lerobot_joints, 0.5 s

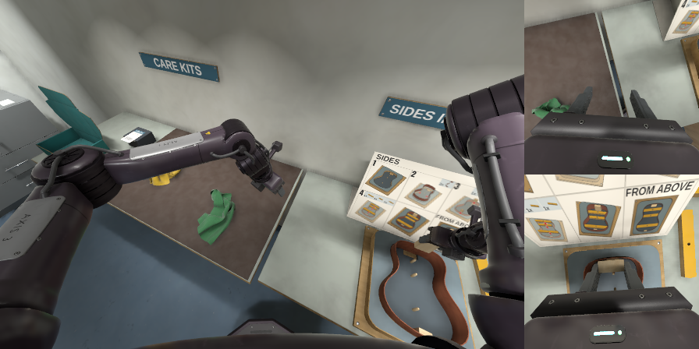R joints 108 16 128 106 45 -16 0, 368 -565 961, 34 -18 -92, -47 -88 0, 43. L joints 83 19 -89 89 -64 -16 -72, 547 -55 1053, 30 -32 -90, -73 -68 0, 70. Torso joints 851. Base. Camera 136 -5 1562, 68 -2 -73, -3 -100 0
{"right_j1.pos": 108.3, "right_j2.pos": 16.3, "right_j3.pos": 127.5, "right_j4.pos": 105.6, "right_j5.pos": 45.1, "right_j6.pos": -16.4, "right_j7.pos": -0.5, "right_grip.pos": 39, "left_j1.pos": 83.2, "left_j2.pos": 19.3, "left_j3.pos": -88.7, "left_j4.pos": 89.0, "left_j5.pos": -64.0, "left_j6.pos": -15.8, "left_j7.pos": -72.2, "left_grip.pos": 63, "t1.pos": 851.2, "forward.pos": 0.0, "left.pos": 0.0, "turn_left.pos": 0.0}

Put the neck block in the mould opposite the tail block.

{"right_j1.pos": 102.7, "right_j2.pos": 18.7, "right_j3.pos": 132.1, "right_j4.pos": 101.5, "right_j5.pos": 42.4, "right_j6.pos": -20.0, "right_j7.pos": 0.6, "right_grip.pos": 30, "left_j1.pos": 83.2, "left_j2.pos": 19.3, "left_j3.pos": -88.7, "left_j4.pos": 89.0, "left_j5.pos": -64.0, "left_j6.pos": -15.8, "left_j7.pos": -72.2, "left_grip.pos": 63, "t1.pos": 851.1, "forward.pos": 0.0, "left.pos": 0.1, "turn_left.pos": 0.0}
